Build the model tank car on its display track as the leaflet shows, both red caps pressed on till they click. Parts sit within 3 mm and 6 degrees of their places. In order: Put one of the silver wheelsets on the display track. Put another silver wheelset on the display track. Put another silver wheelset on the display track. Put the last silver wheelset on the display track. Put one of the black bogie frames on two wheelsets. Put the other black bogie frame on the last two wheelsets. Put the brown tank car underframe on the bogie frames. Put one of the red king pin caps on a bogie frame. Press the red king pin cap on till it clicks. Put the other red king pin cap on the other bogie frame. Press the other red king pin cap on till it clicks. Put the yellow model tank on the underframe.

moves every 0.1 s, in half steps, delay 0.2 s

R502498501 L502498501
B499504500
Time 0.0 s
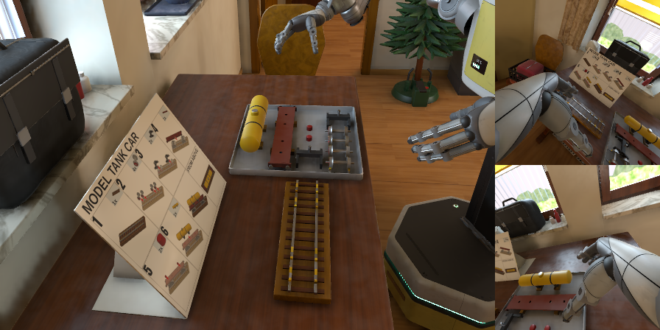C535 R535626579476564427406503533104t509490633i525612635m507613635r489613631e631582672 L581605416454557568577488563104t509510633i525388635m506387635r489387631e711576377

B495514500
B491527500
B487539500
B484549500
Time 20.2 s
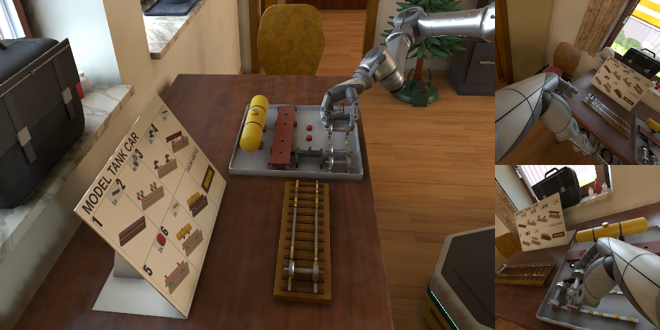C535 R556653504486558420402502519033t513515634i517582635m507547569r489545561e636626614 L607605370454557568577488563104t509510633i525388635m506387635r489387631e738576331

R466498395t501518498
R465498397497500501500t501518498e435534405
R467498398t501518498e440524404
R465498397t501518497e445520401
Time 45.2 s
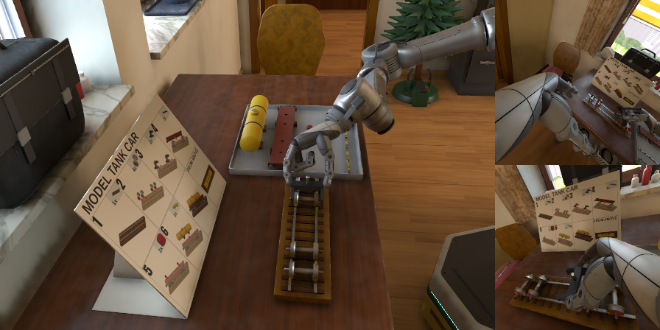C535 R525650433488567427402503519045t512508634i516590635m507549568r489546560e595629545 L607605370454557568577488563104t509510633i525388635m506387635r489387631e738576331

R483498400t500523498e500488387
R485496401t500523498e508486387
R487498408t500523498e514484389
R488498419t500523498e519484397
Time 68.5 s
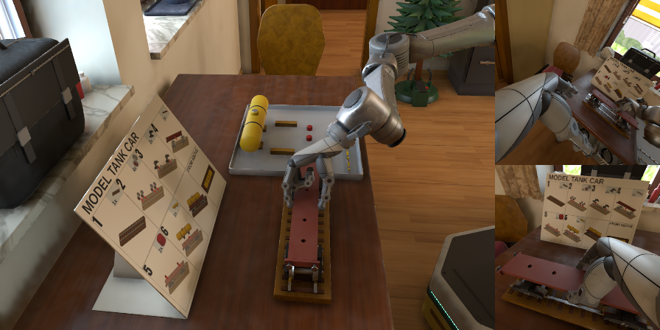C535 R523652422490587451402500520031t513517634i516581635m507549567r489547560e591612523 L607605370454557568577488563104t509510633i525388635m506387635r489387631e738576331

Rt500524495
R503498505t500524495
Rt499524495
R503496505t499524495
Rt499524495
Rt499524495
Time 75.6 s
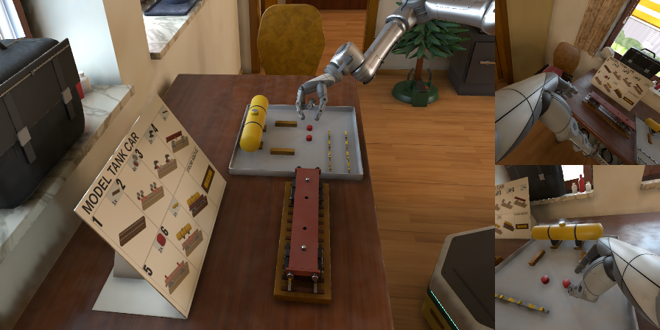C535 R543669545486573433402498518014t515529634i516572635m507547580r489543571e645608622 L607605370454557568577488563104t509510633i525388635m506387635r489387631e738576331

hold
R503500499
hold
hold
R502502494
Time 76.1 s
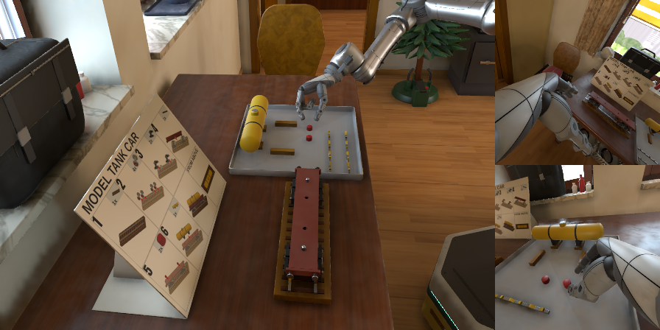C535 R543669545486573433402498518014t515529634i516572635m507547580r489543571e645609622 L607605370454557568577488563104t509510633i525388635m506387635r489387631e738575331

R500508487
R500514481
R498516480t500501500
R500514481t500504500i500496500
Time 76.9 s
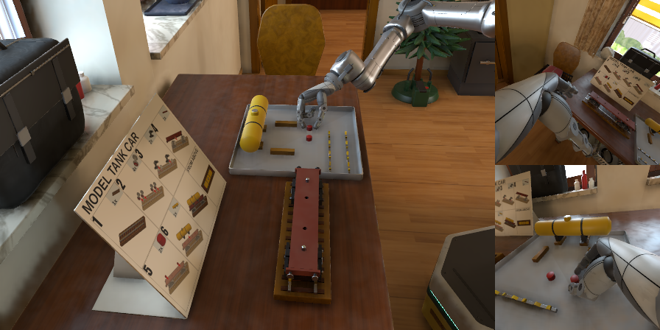C535 R542673539486573433402498518008t516533634i516569635m507547580r489543571e643615620 L607605370454557568577488563104t509510633i525388635m506387635r489387631e738575331

Rt501503500i501496500
Rt500502499i500498499
Rt500507498i501493498m500500498r500500498
Rt501513496i502488496m500500496r500500497
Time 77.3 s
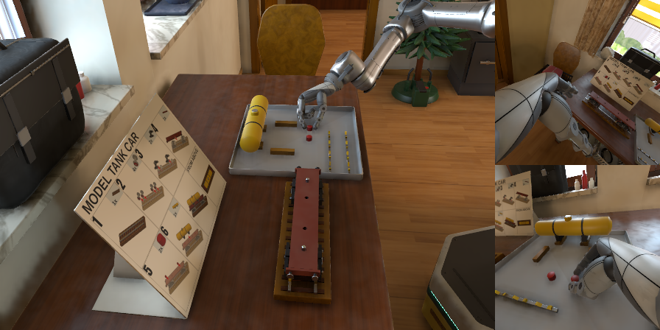C535 R542673539486573433402498518006t516535634i517566636m507547580r489543571e642615620 L607605370454557568577488563104t509510633i525388635m506387635r489387631e738575331

R500498500t501513496i502488496r500500497
R500492500t501514496i502488496m500500496r500500497
R502476501t501509498i501492498m500500497r500500497
R503460499t500505499i500496499m500500497r500500497e495468503
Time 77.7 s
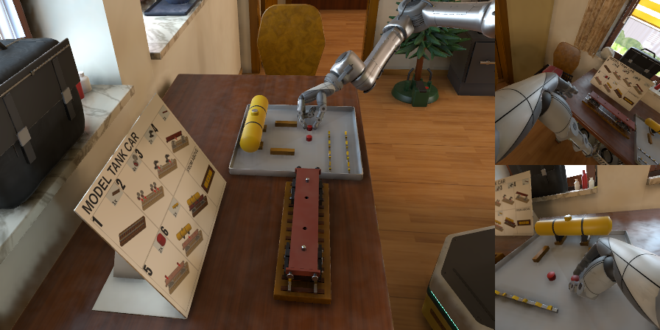C535 R542673539486573433402498518004t516536634i517565635m507547576r489543568e642615620 L607605370454557568577488563104t509510633i525388635m506387635r489387631e738575331

R501444490t500505499m500500497r500500497e489454501
R499434477m500500497r500501497
R495428455m500500497
R490432432500500500500
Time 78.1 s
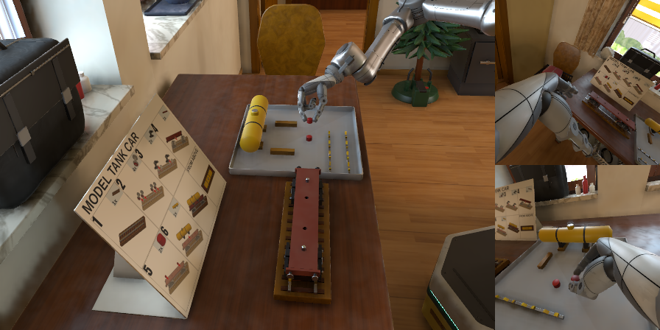C535 R542664538486573433402498518005t516535634i517565635m507547573r489544564e641609621 L607605370454557568577488563104t509510633i525388635m506387635r489387631e738576331

R487440412
R487452402t501507498i501493498m500501499r500501499
R486470397t501509497i501492497m500501498e434522450
R486484397t501510497i502491497r500501498
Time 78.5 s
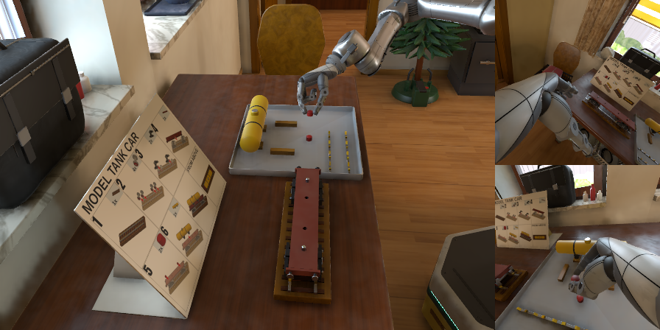C535 R539650519486573433402498518005t516535634i517565635m507547570r489545562e631606614 L607605370454557568577488563104t509510633i525388635m506387635r489387631e738576331

R485492399t501511497i502489497r499501499
R487496400t501506498i501494498m500500499
R487498400t500505499i500495499e438532424
R485498399t500506498i500494498m500500501r500500501e441526421
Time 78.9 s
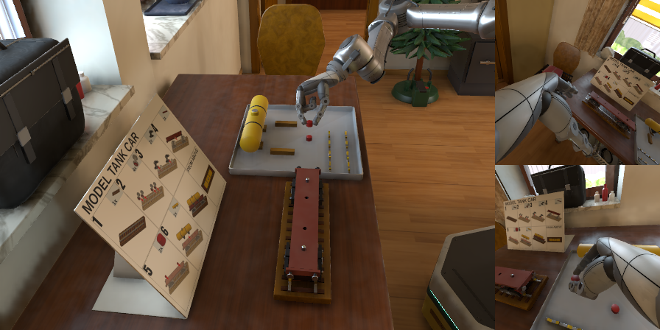C535 R536648500487573433402498518004t516536634i517565635m507548569r489546561e620611605 L607605370454557568577488563104t509510633i525388635m506387635r489387631e738576331

R485496399t501508498i501493498
R485498399t501509497i502491497m499500500r501500500
R485498399t501510497i502490497r500500499
R487498400t501512497i501489497e458516407
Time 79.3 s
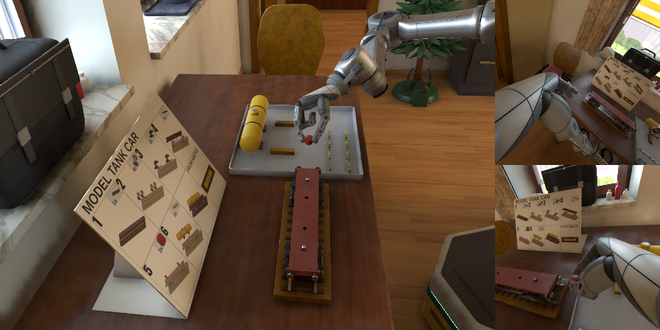C535 R532648478487573433402498518005t516536634i517565635m507548569r489546562e608617588 L607605370454557568577488563104t509510633i525388635m506387635r489387631e738576331

R487498402t501513496i501487496e462510407
R485496401t501513496e467510404
R485498401t501513496m500501499e471506399
R487498400t501513496e477504399
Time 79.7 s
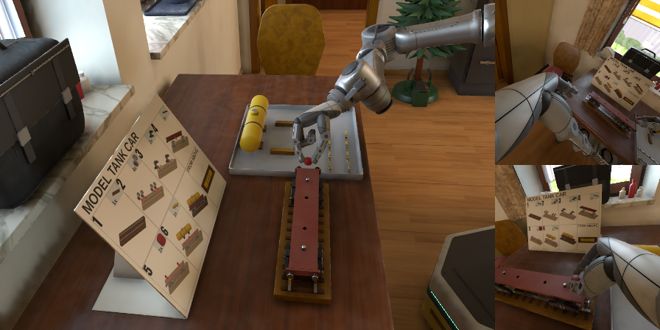C535 R529648456487573433402498518004t516536634i517565635m507548568r489546561e598621569 L607605370454557568577488563104t509510633i525388635m506387635r489387631e738576331

R487498402e482502396
R485496401e489502394
R485496401e494500391
R485498401e500496391
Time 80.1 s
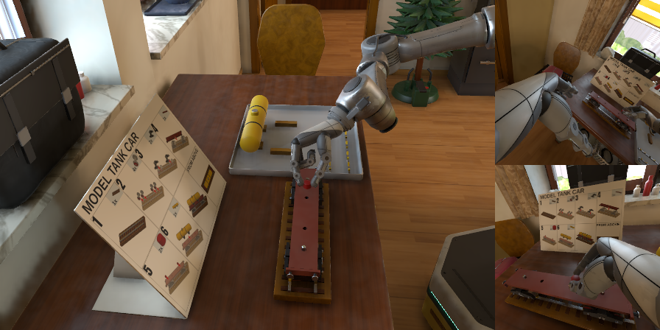C535 R526648434487573433402498518004t516536634i517565635m507549567r489546561e593622547 L607605370454557568577488563104t509510633i525388635m506387635r489387631e738576331

R485498401e506492387
R486496403e512486387
R487496412
R488496425t501513496
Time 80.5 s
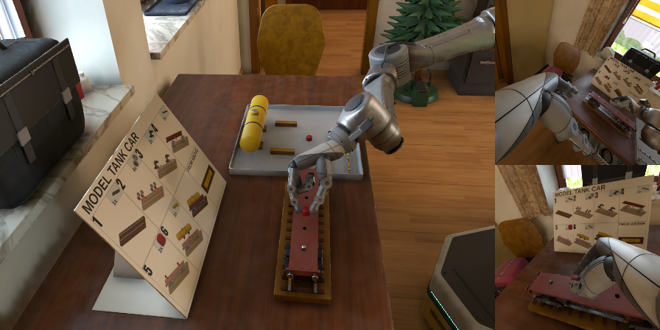C535 R522648411487574433402499518004t516536634i517565635m507549567r489546561e593620524 L607605370454557568577488563104t509510633i525388635m506387635r489387631e738576331

R491502447t501513496i502486495
R496506472t501513496
R497512491t501513496
R498516499t501511497i502489497r500501499
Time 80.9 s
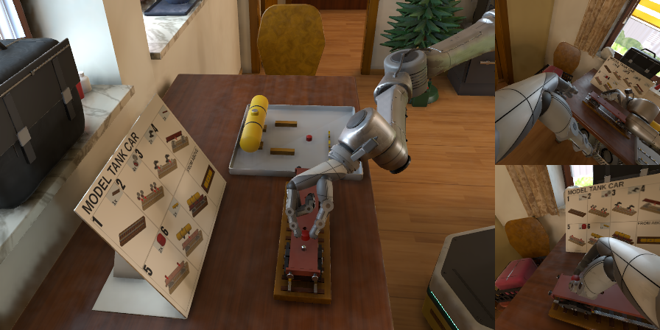C535 R520649396487574434402498518004t516536634i517565635m507549567r489546561e598618502 L607605370454557568577488563104t509510633i525388635m506387635r489387631e738576331

R501512503t500506498i501493498
Rt501505499i501495499m500499501r500500501
Ri501494498m500499502
Rr500499502
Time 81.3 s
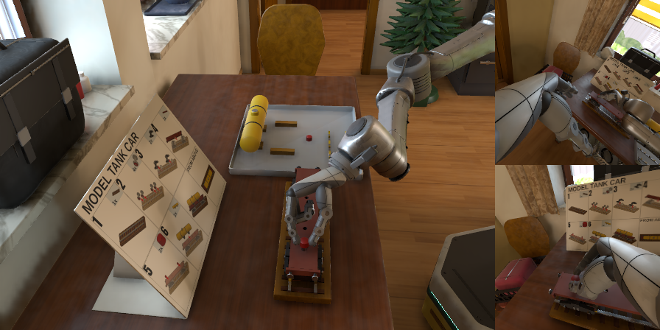C535 R519652395486573433402498518005t516536634i517565635m507549567r489547560e599619501 L607605370454557568577488563104t509510633i525388635m506387635r489387631e738576331

Rm500500502
hold
R503498505
R502498507
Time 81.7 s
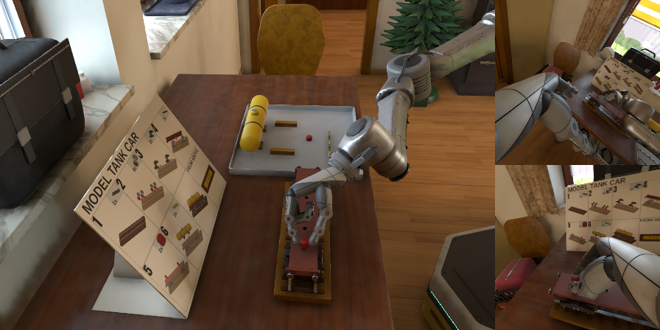C535 R519652395486573433402498518005t516535634i517565635m507548570r489546562e598619501 L607605370454557568577488563104t509510633i525388635m506387635r489387631e738576331

hold
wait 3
R501500503
R501504503
R503506503
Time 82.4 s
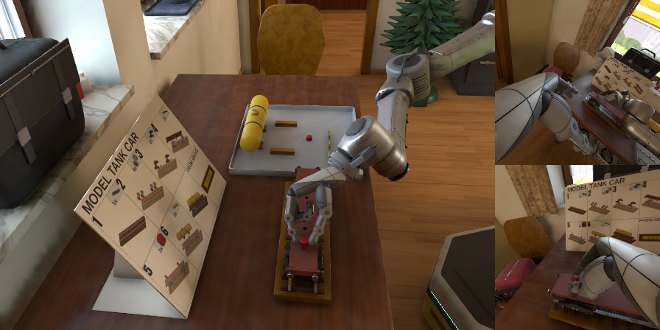C535 R519652396486573433402498518005t516535634i517565635m507548570r489546562e598619502 L607605370454557568577488563104t509510633i525388635m506387635r489387631e738576331

R503506503
R501506503
R501506503
R503506503
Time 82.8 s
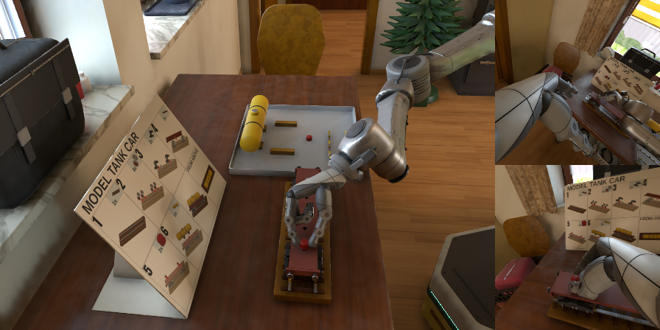C535 R519653396486573433402498518005t516535634i517565635m507548570r489546562e599621501 L607605370454557568577488563104t509510633i525388635m506387635r489387631e738576331

R503504503
hold
hold
Rt501503499i500497499
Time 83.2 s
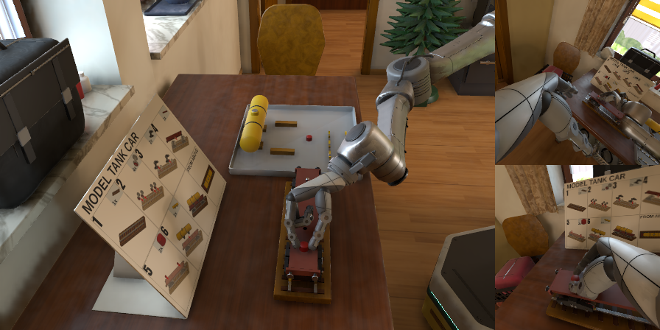C535 R519655396486573433402498518005t516535634i517565635m507548570r489546562e599621501 L607605370454557568577488563104t509510633i525388635m506387635r489387631e738576331

R501498503498500499500t500499500i500499500
Ri500501500
Rt500499500
R501494503t500499500i500501500
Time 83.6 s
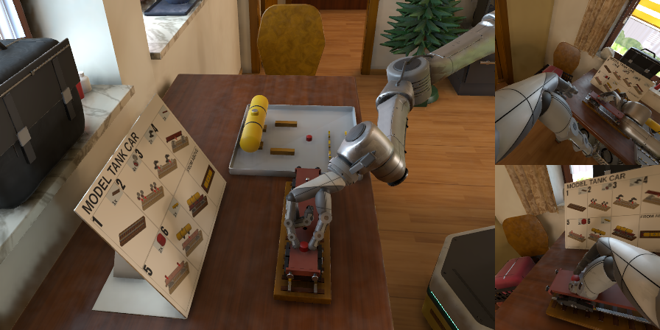C535 R519655396486573433402498518006t516535634i517566635m507548570r489546562e599621501 L607605370454557568577488563104t509510633i525388635m506387635r489387631e738576331

R501490503t500499500i500501500
R503484503t500497500i500503500
R505480504m500500501r500499501e494484498
R512480502i499502500m500501503r500498505
